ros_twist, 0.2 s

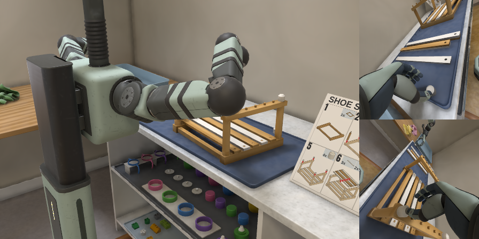R 380 -234 223, 14 -2 -99, 34 94 3, 30, tips 13 18 105, 18 61 105, 3 61 106, -11 61 102. L 380 548 65, -16 -22 -96, -81 59 0, 38, tips 13 -14 104, 18 -65 105, 3 -65 105, -10 -65 102. Base. Camera -428 -1072 634, 55 75 -38, 80 -60 -2

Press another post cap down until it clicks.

right_twist: {linear: {x: -0.004, y: -0.001, z: 0.001}, angular: {x: 0.00, y: 0.00, z: 0.00}}
right_gripper: {position: 0.030}
right_thumb: {thumb_x: -0.005, thumb_y: -0.001, thumb_z: -0.003}
right_index: {index_x: 0.000, index_y: 0.000, index_z: 0.000}
right_middle: {middle_x: 0.000, middle_y: 0.000, middle_z: 0.000}
right_ring: {ring_x: 0.000, ring_y: 0.000, ring_z: 0.000}
left_twist: {linear: {x: -0.003, y: 0.000, z: 0.002}, angular: {x: 0.00, y: 0.00, z: 0.00}}
left_gripper: {position: 0.038}
left_thumb: {thumb_x: 0.000, thumb_y: 0.000, thumb_z: 0.000}
left_index: {index_x: 0.000, index_y: 0.000, index_z: 0.000}
left_middle: {middle_x: 0.000, middle_y: 0.000, middle_z: 0.000}
left_ring: {ring_x: 0.000, ring_y: 0.000, ring_z: 0.000}
cmd_vel: {linear: {x: 0.000, y: 0.000}, angular: {z: 0.00}}
